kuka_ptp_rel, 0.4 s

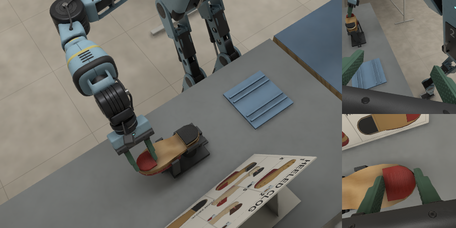R joints -21 93 42 85 -88 56 -1, 507 -637 142, 53 -3 -85, -5 -100 1, 48. L joints 87 29 -32 105 -59 88 -50, 403 60 341, -34 -84 -43, -85 47 -25, 110. Torso joints 442. Camera 871 -737 1026, -43 24 -87, 59 80 -7

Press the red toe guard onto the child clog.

R: PTP_REL {A1 0.33, A2 -0.08, A3 0.00, A4 0.13, A5 -0.13, A6 0.29, A7 0.10}
R: GRIP(35.8)
L: PTP_REL {A1 0.08, A2 -0.02, A3 0.00, A4 -0.02, A5 0.00, A6 0.01, A7 0.03}
